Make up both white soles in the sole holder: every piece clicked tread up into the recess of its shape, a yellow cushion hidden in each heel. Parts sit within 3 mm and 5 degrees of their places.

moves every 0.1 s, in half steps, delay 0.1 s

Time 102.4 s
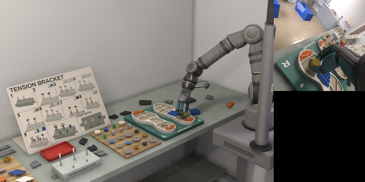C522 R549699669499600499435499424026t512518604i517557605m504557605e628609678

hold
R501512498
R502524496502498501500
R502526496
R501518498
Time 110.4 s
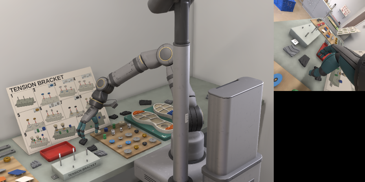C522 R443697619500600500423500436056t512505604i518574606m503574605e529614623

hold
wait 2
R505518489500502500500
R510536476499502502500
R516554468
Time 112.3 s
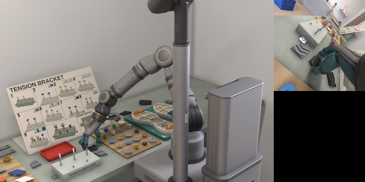C522 R445710613500600500423500437035t513515605i518562606m503563606e528617627

Rt500502499i499498499m500499499
Rt501508499i499498499m500499499
Rt501514498i499496499m500497499
Rt501512498i500495499
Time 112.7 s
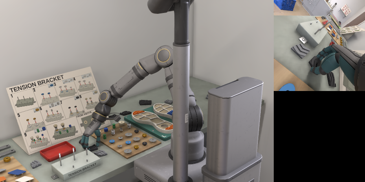C522 R446709613500600500423500437034t513514605i518561605m503562605e528617627

Rt501512498i500492499m500495499
Rt500511498i500492498m500494498
hold
hold
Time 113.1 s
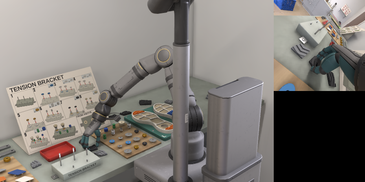C522 R446709613500600500423500437032t513516604i518560605m503561605e528617627

R501478503500502500500
R503456508500508500500
R512434530500528500500
R522430558500552500500
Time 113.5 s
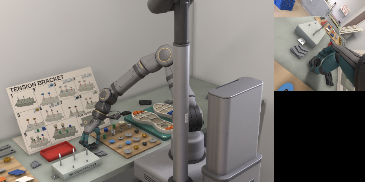C522 R446706614500600500421500438032t513515604i518560605m503561605e529616626

R534438584500578500500
R539450600500594500500
R545466606500602500500
R547474607500604500500
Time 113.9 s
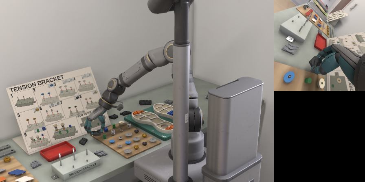C522 R450696626500600500404500473032t513515604i518560605m503561605e536608615

R550482606500604500500
R549484603500604500500
R547488593500598500500
R544490585500592500500
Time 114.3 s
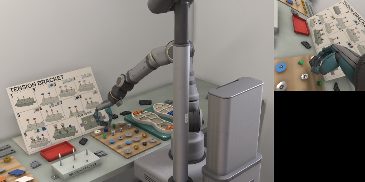C522 R458694642500600500404500529032t513515604i518560605m503561605e538603602

R542492577500588500500
R542494573500586500500
R544496572501588498500
R550496574503594499500
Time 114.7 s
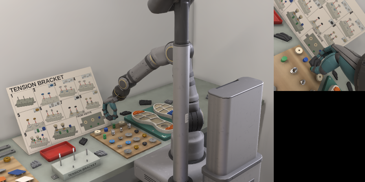C522 R464693654500600498428501570032t513515604i518560605m503561605e536603597

R553498576503600499500e479504510
R558500576504604500500
R561502571504604497500
R563504566504606497500
